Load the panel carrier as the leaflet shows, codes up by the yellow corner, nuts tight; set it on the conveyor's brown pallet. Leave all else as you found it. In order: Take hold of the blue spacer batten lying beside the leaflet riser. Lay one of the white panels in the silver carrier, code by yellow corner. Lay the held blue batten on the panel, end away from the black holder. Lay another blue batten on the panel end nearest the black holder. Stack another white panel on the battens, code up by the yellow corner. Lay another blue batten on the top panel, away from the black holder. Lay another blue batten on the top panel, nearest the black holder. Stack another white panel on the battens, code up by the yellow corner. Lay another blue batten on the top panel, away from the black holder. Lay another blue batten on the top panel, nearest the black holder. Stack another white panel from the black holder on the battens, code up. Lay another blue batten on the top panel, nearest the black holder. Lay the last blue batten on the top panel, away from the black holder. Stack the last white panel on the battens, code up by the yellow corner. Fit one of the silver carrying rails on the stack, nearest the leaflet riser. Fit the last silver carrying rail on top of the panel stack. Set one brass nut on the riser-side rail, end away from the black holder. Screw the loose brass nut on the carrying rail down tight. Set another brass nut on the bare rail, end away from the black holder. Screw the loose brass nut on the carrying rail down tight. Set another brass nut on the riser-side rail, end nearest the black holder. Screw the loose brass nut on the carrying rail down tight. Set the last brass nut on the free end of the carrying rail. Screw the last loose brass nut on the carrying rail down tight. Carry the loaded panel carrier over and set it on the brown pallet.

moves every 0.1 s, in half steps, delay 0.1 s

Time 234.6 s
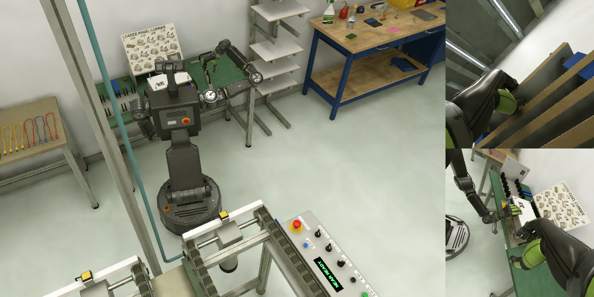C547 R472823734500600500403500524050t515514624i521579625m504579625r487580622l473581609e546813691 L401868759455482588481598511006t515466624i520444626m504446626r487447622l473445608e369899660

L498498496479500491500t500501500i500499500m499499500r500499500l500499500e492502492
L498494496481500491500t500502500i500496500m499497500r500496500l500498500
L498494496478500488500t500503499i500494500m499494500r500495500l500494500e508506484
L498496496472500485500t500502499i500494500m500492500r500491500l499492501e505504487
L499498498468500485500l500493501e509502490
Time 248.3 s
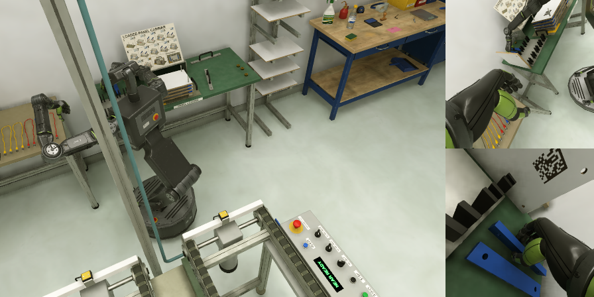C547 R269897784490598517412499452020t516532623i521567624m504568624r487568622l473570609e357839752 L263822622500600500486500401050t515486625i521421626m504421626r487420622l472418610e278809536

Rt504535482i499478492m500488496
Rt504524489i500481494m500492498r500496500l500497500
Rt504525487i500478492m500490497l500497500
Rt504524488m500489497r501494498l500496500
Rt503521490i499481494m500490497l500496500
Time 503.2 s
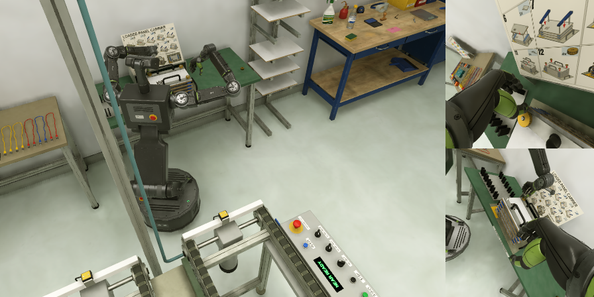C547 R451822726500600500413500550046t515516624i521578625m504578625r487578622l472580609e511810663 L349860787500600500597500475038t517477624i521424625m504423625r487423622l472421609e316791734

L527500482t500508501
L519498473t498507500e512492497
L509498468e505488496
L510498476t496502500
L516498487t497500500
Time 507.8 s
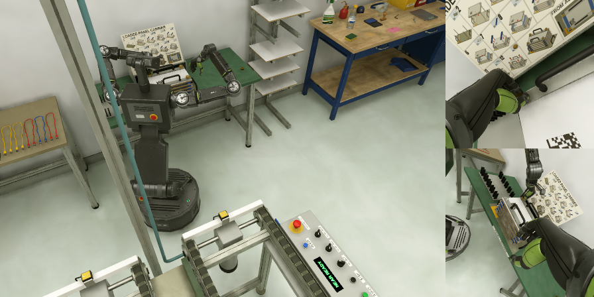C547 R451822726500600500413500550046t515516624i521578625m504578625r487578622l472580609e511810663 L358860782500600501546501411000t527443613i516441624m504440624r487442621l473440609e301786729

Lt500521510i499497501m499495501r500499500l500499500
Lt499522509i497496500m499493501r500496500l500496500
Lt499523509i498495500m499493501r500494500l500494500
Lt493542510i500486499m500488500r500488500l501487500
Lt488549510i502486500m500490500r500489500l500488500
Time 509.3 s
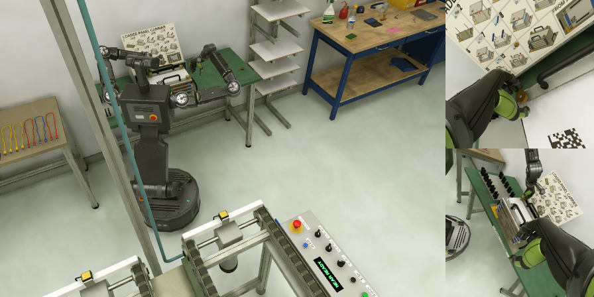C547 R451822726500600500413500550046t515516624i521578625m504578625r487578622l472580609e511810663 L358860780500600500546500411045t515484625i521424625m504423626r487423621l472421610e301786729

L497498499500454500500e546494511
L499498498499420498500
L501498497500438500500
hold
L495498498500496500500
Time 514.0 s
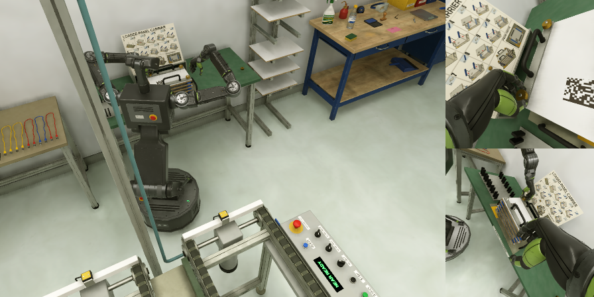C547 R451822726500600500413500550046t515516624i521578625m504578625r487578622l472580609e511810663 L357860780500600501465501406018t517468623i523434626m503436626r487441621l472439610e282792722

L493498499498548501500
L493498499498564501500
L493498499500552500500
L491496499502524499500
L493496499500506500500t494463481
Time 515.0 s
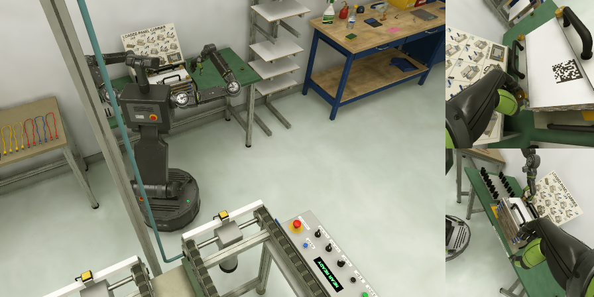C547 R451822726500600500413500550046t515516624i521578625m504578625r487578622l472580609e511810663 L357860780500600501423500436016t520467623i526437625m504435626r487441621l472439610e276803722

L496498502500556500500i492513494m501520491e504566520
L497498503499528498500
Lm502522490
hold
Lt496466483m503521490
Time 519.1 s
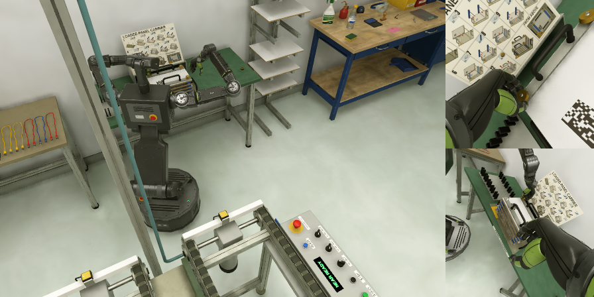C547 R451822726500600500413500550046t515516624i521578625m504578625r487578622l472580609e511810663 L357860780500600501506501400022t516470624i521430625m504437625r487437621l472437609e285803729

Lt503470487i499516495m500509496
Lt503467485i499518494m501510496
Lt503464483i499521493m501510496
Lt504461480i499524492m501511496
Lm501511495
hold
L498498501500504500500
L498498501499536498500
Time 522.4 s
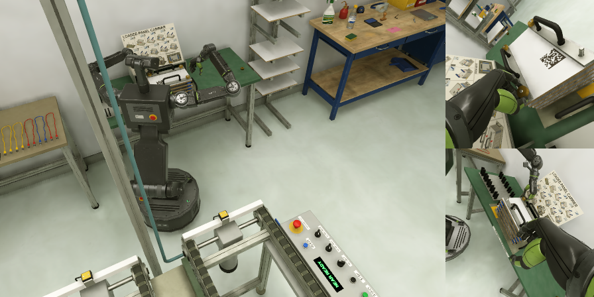C547 R450822726500600500413500550046t515516624i521578625m504578625r487578622l472580609e511810663 L354860781500600500407501462014t521463623i523421626m503448622r487440621l472438609e274816724

Lt496520501i501488499m499479502r500487500l500488501
Lt495519501i499491499m500477502l500487500
Lt496513501i498499499m501476502r500493500l500490500
Lt497504501i498507500m503484502r500494500
Li499511500m501497501
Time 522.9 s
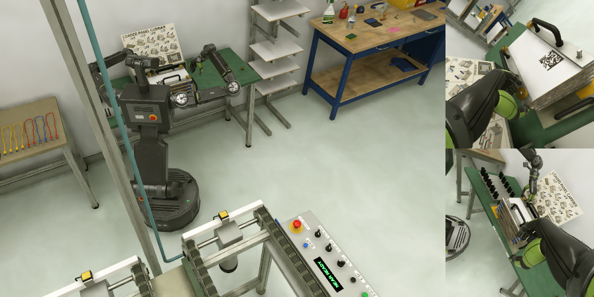C547 R451822726500600500413500550046t515516624i521578625m504578625r487578622l472580609e511810663 L355860780500600500407500463050t516482624i522415625m504419624r487426621l472422610e275816724

L497500499i499509500m500504501
hold
L497498499500492500500
L497498499500462500500
L497498499500434500500
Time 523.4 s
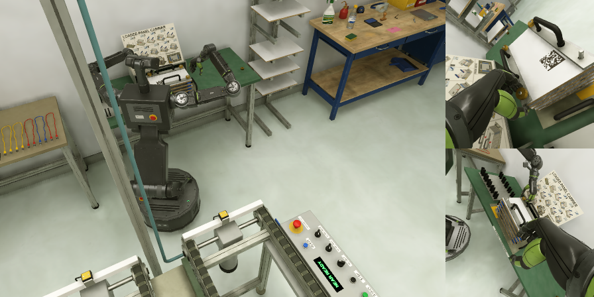C547 R451822726500600500413500550046t515516624i521578625m504578625r487578622l472580609e511810663 L355860781500600500412500452044t515482625i521423625m504423625r487423621l472422610e274815723

L498498496500420500500
L500498494500418500500e503488501
L502498495500418500500e515514515
L505498496500408500500e538534534
L509498496500398500500
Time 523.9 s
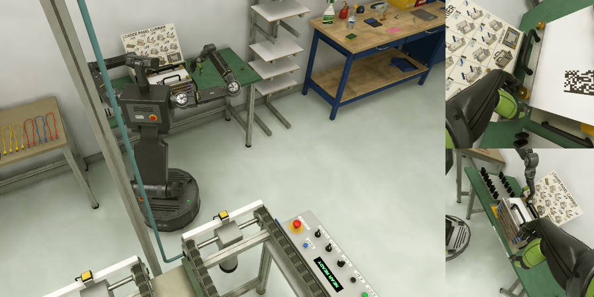C547 R451822726500600500413500550046t515516624i521578625m504578625r487578622l472580609e511810663 L355860780500600500472500404044t515482625i521424625m504423625r487423621l472422610e277815726

L509496496502422499500
hold
L498498496500492500500
hold
hold
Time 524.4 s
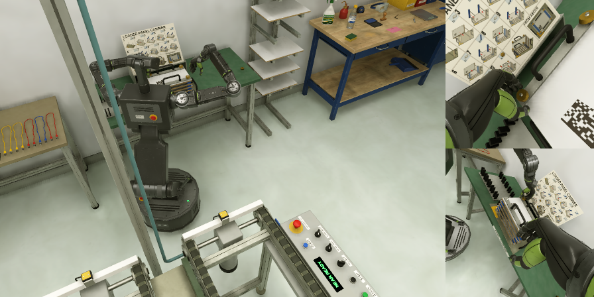C547 R451822726500600500413500550046t515516624i521578625m504578625r487578622l472580609e511810663 L357860779500600501507501400044t515482625i521424625m504423625r487423621l472422610e284815730

Lt500498500i500502500m500502500r500502500l500501500
Lt500495500i500505500m500505500r500505500l500504500
hold
Lt500495500i500505500m500505500r500504500l501504500
L497498499t500496500i500504500m500505500r500504500l501504500
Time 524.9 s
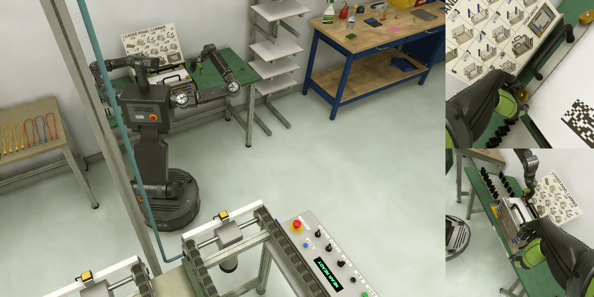C547 R451822726500600500413500550046t515516624i521578625m504578625r487578622l472580609e511810663 L357860779500600500507500400034t515478625i521429625m504428625r487428621l472426610e284815730

Lt500496500i500502500m500505500r500504500l500504500
Lt500495500i500499500m500505500r500504500l500504500
Lt500495500m500505500r500504500l500505500
Lt499495500m500505500r500504500l500505500
Lt499495500m500505500r500504500l500506500
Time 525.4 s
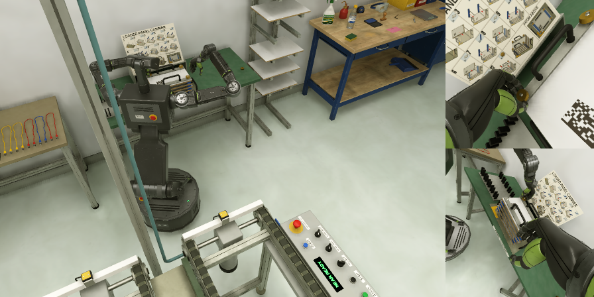C547 R451822726500600500413500550046t515516624i521578625m504578625r487578622l472580609e511810663 L357860780500600500507500400024t515471625i521428625m504435626r487435621l472433610e284815730

Lt500495500m501500500r500504500l500506500
Lt501491497i500505499m500503498l500502500
Lt502480492i500511497m500507497
Lt503470486i499517495m500511495
Lm501511496
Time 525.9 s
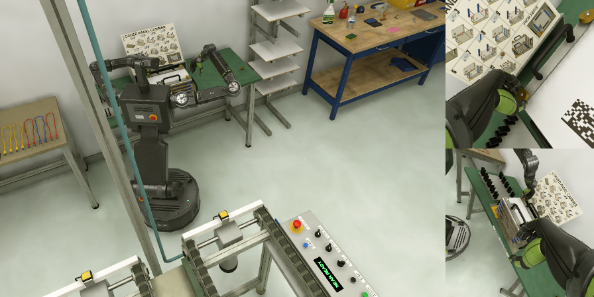C547 R451822726500600500413500550046t515516624i521578625m504578625r487578622l472580609e511810663 L357860779500600500506500400018t515467624i521430625m504436625r487438621l472437610e284815730

Lt504470487i499517496
Lt505467484i500519495m501512496
Lt506463480i500522493m501513494
Lt506460478i499523492m501514494
L499498498500502500500
L496498500500532500500
L492498501498574501500
L489498500500572500500
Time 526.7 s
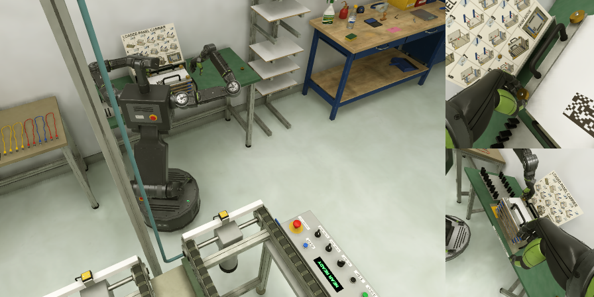C547 R451822726500600500413500550046t515516624i521578625m504578625r487578622l472580609e511810664 L356860779500600500481499402016t520466624i520430625m504439625r487438621l472437610e279817727

L494498500502536499500i500525491m501510495
L497498499502510499500t497463479
Lt495463479i500527491m500508496
Lt496465481i500526492
Lt496482493i500513497m500504498
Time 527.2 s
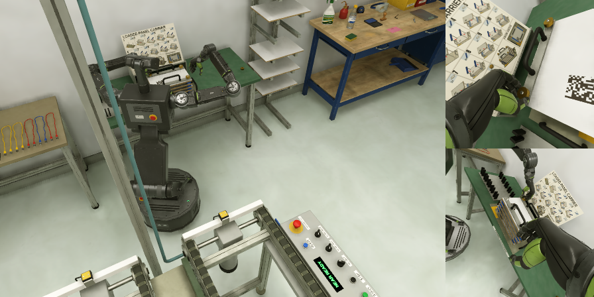C547 R451822726500600500413500550046t515516624i521578625m504578625r487578622l472580609e511810664 L355860780500600501466501406015t524464623i519428625m503441624r487438621l472436610e276818725

Lt501500500i501500500m501500500
Lt500502500i501498500m501497500r500497500l500497500
Lt500504500i501496500m501495500r500495500l500495500
L499498498t496515500i500488500m500485500r500489500l499486500
Lt492519500i500488500m500484501r500488500l500487500
Lt493514501i500495500r500490500l501490499
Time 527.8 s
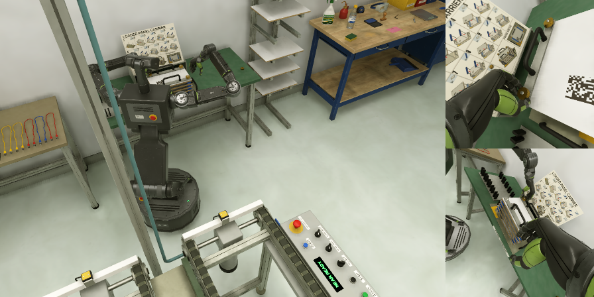C547 R451822726500600500413500550046t515516624i521578625m504578625r487578622l472580609e511810663 L355860780500600501465501406035t523475624i520420626m504430624r487430621l472427610e276818725

Lt495505501i501503500m500496501r500494500
L499484498t497500500i501507500
L500462500t498499500
L506442504498498501500
L515430509500494500500e525464513
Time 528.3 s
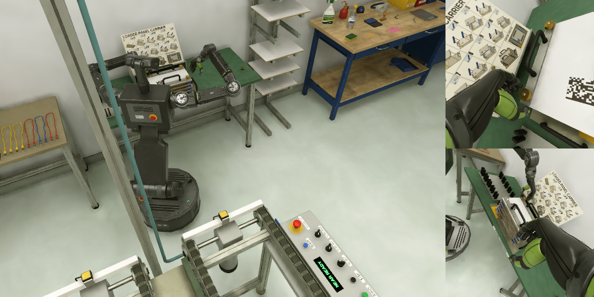C547 R451822726500600500413500550046t515516624i521578625m504578625r487578622l472580609e511810663 L355855780500600500466501406046t515484624i521422625m504423625r487422621l473420609e277815726

L520428511500492500500e529456514
L523426514500492500500
L515446511
L506474504
hold
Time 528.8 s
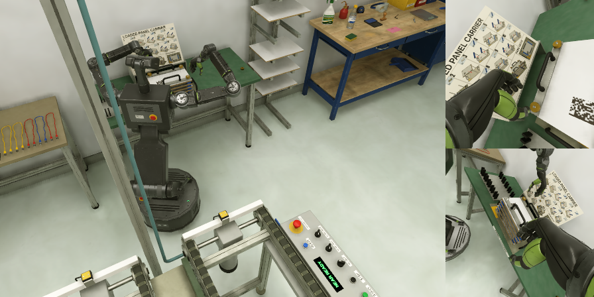C547 R451822726500600500413500550046t515516624i521578625m504578625r487578622l472580609e511810663 L361839784500600500471500404046t515484624i521422625m504423625r487422621l473420609e284807729

hold
hold
hold
B501498500
B503494500
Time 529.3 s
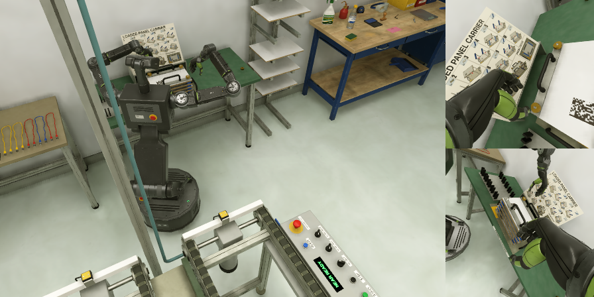C547 R451822726500600500413500550046t515516624i521578625m504578625r487578622l472580609e512810664 L360838784500600500471500404046t515484624i521422625m504423625r487422621l473420609e284807729

B505488500
B507482500
B510476500
B512471500
B515466500
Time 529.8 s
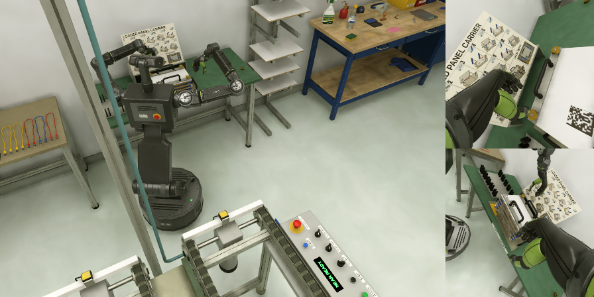C547 R460821729501600500413500550046t515516624i521578625m504578625r487578622l472580609e522810667 L369838787500600500471500404046t515484624i521422625m504423625r487422621l473420609e295807732

B516461500
B518456500
B520452500
B522449499
B523445499
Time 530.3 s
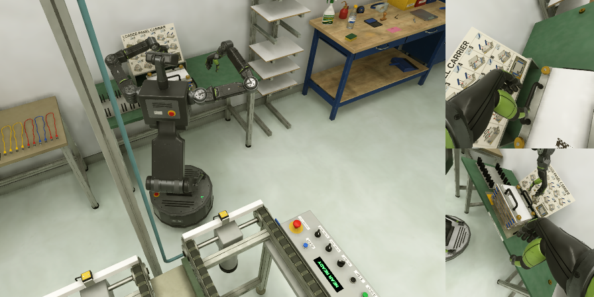C547 R484822737500600500413500550046t515516624i521578625m504578625r487578622l472580609e548810675 L394839795500600500470500404046t515484624i521422625m504423625r487422621l473420609e321807741

B524442500
B525440500
B526438500
B527437500
B527437500
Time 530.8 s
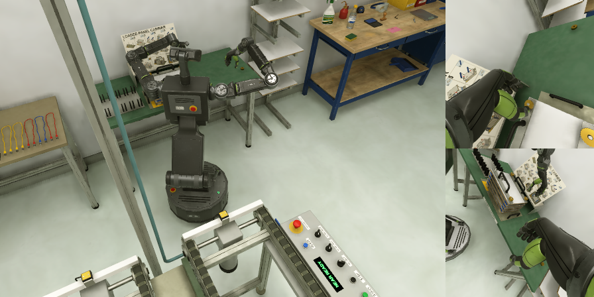C547 R518822748500600500413500550046t515516624i521578625m504578625r487578622l472580609e582810686 L428838806500600500470500404046t515484624i521422625m504423625r487422621l473420609e355807752

B527436500
B527436500
B526437499
B525439499
B525441500
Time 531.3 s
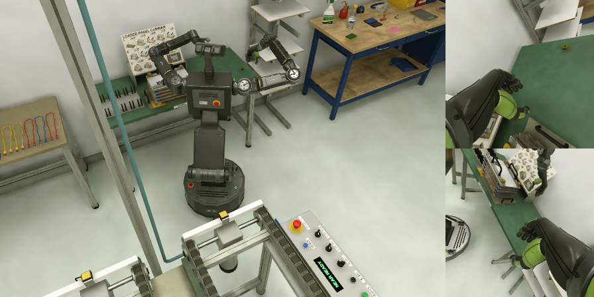C547 R554822760500600500413500550046t515516624i521578625m504578625r487578622l472580609e617810698 L464839817500600500470500405046t515484624i521422625m504423625r487422621l473420609e390807764

B524444500
B523447500
B521451500
B519454500
B517458500
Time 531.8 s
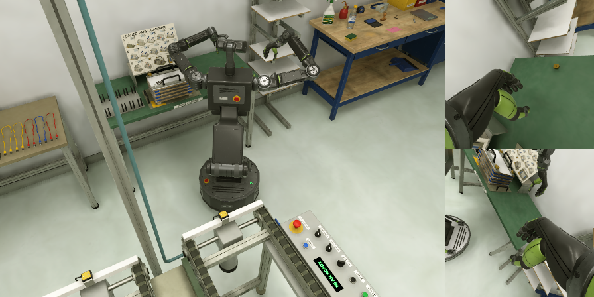C547 R584822770500600500413500550046t515516624i521578625m504578625r487578622l472580609e647810708 L494839828500600500470500405046t515484624i521422625m504423625r487422621l473420609e419807773

B515464500
B513469500
B511474500
B509480500
B506486500
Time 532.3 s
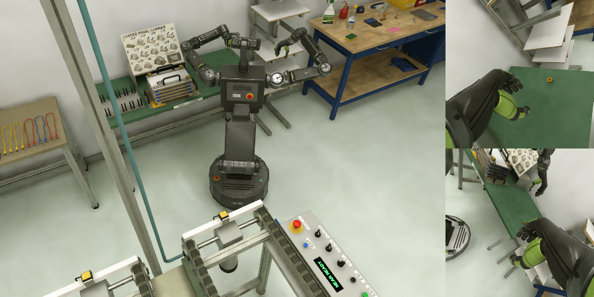C547 R602822775500600500413500550046t515516624i521578625m504578625r487578622l472580609e663809713 L512838833500600500470500405046t515484624i521422625m504423625r487422621l473420609e436807779

B503492500
hold
hold
hold
hold
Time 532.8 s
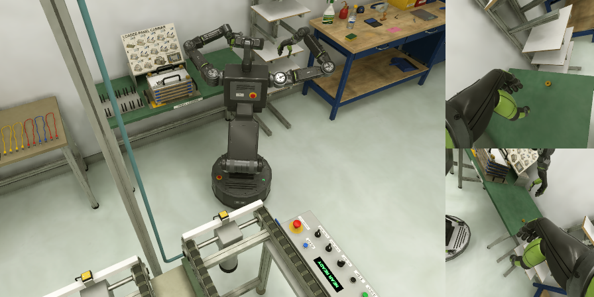C547 R604821776500600500413500550046t515516624i521578625m504578625r487578622l472580609e665809714 L514838834500600500470500405046t515484624i521422625m504423625r487422621l473420609e438807779

hold
hold
hold
hold
hold
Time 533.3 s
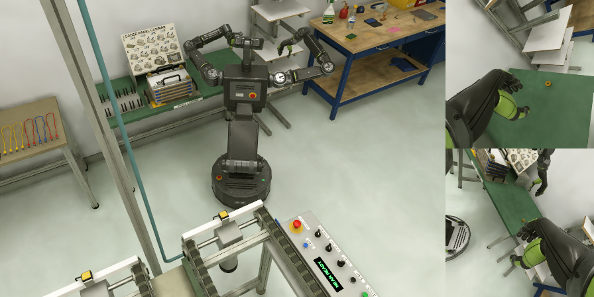C547 R605822776500600500413500550046t515516624i521578625m504578625r487578622l472580609e665810713 L515839834500600500470500405046t515484624i521422625m504423625r487422621l473420609e438807779

hold
L519520514500490500500
L541544531500480500500
L553562539500482500500
L554568541500488500500
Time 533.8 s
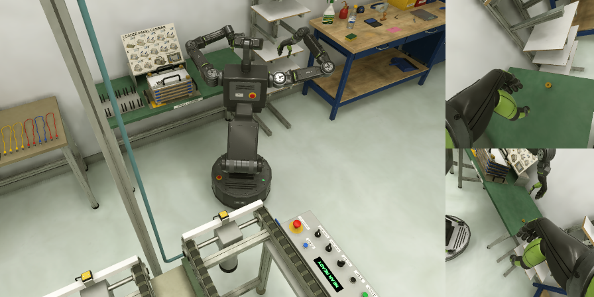C547 R605822776500600500413500550046t515516624i521578625m504578625r487578622l472580609e665810713 L520845839500600500479500402046t515484624i521422625m504423625r487422621l473420609e447809784

L552572541502492499500
L550572542502492499500
L547574541502492499500e565534521
L544580538502494499500e563534517
L530584526502496499500
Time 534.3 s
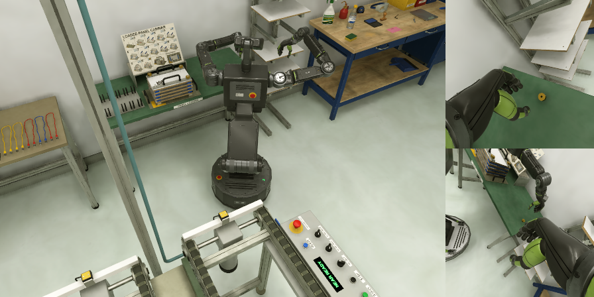C547 R605822776500600500413500550046t515516624i521578625m504578625r487578622l472580609e665809713 L535865850500600500487500401046t515484624i521422625m504423625r487422621l473420609e464819791

L515588515
L502580506
L498562501
L497532499
hold
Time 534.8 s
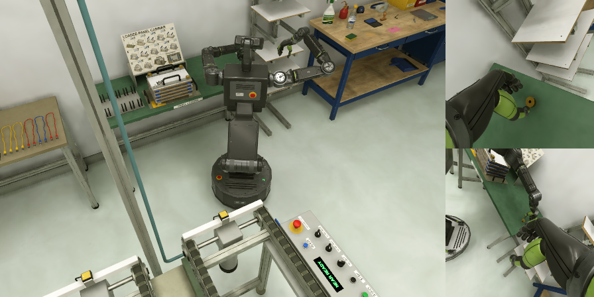C547 R605822776500600500413500550046t515516624i521578625m504578625r487578622l472580609e665809713 L538886854500600500488500401046t515484624i521422625m504423625r487422621l473420609e468829791

hold
L491516495
L485536495
L486546497
L493542499
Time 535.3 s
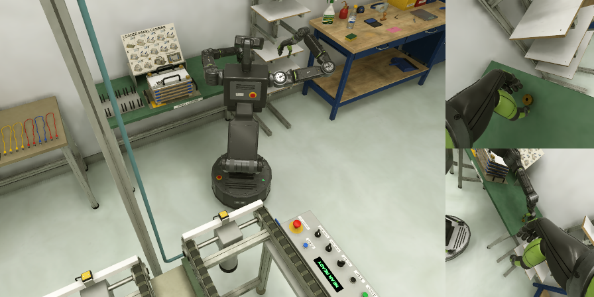C547 R605822776500600500413500550046t515516624i521578625m504578625r487578622l472580609e665809713 L537892853500600500488500401046t515484624i521422625m504423625r487422621l473420609e466833790

L497536499
L499526498
L499514498
hold
hold
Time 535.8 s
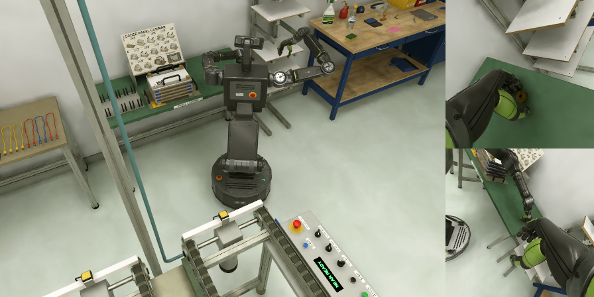C547 R605822776500600500413500550046t515516624i521578625m504578625r487578622l472580609e665809713 L537899853500600500488500401046t515484624i521423625m504423625r487422621l473420609e467836790

hold
L497498497t500495500i500505500m500505500r500505500l500506500
L497494497
Li500505500m500505500l500506500
Lt500496500i500505500m500505500r500504500l500505500
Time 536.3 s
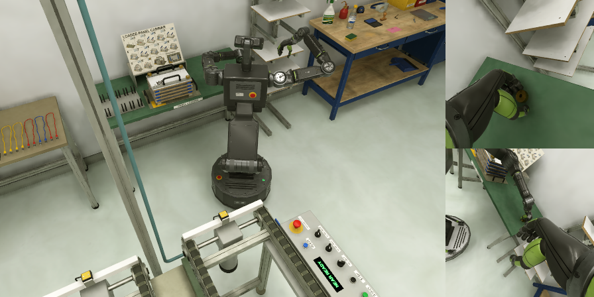C547 R605822776500600500413500550046t515516624i521578625m504578625r487578622l472580609e665809713 L537898853500600500488500401037t515480624i521427625m504428625r487427621l473426609e467836790

Lt500496500i500505500m500505500r500504500l500505500
Lt500496500i500505500m500505500r500504500l500505500
Lt500496500i500505500m500505500r500504500l500505500
Lt500496500i500506500m500505500r500504500l500505500
Lt500495500i500501500m500505500r500504500l500504500
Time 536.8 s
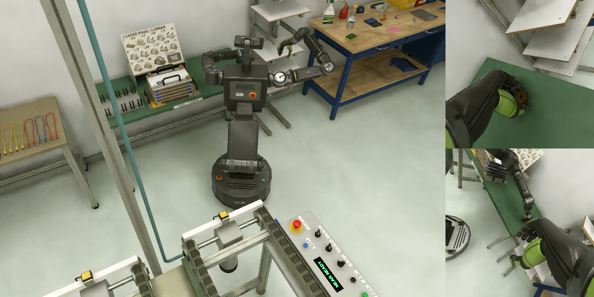C547 R605822776500600500413500550046t515516624i521578625m504578625r487578622l472580609e665809713 L536898853500600500488500401025t515475625i521434626m504436625r487433621l473434609e467836790

Lt500500499m500505500r500504500l500504500
Lt500496499i500504499m500501499r500508500l500505500
Lt501492498i499507498
Lt501490498m500501499
Lt500492498i500504499
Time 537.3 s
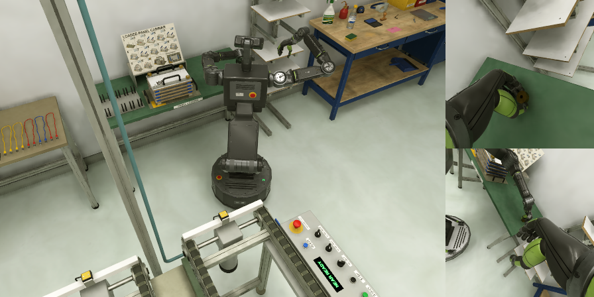C547 R605822776500600500413500550046t515516624i521578625m504578625r487578622l472580609e665809713 L536898853500600500488500401023t515474624i521435625m504437625r487442621l473440609e467836790

Lt500492498i500505499
Li500506499
L497494499m500502499
L491472495500498500500
L482450488500496500500
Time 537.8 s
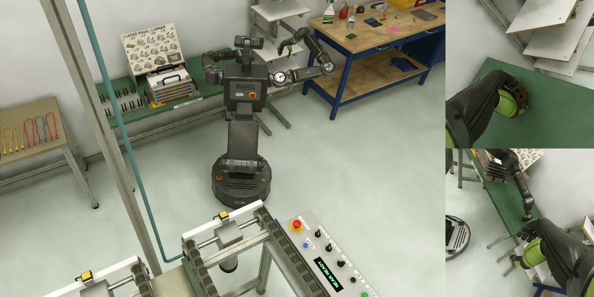C547 R605822776500600500413500550046t515516624i521578625m504578625r487578622l472580609e665809713 L536896853500600500489500401023t515474624i521434626m504437625r487442621l473440609e466835790

L463444472500492500500t500492498
L439452458500488500500
L425458449500486500500t500490498i500507498e423472482
L415462442500484500500t501489498i499508498m500503499
L413464441498484501500
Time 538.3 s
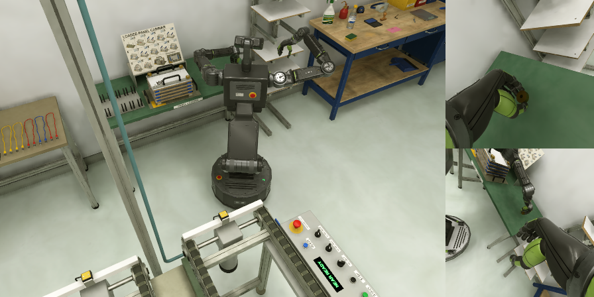C547 R605822776500600500413500550046t515516624i521578625m504578625r487578622l472580609e665810713 L520884842500600501500501400022t515473624i521435626m504437625r487442621l473440609e448828786

L415464440497484499500
L415464442497482499500
L413464441498482501500
L413464441498484501500e432480450
L413464441500484500500e431476444
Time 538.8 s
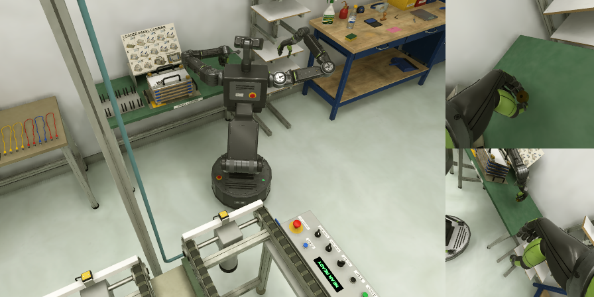C547 R605822776500600500413500550046t515516624i521578625m504578625r487578622l472580609e665809713 L497874827500600501515501401022t515473624i521434626m504437625r487442621l473440609e428824774

L415464442500484500500
L415466440498482501500
L413464441498482501500
L413464441498484501500
L415464440497484499500
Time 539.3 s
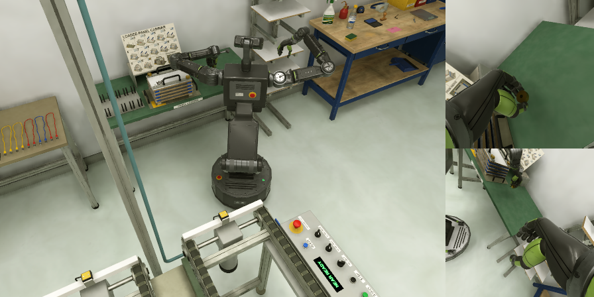C547 R605822776500600500413500550046t515516624i521578625m504578625r487578622l472580609e665809713 L474865811500600501531501405022t515473624i521434626m504437625r487442621l473440609e411820755

L415466440497482499500
L415464440498482501500
L415464442500484500500
L415464440500484500500
L415464442498484501500t500490497i500509497
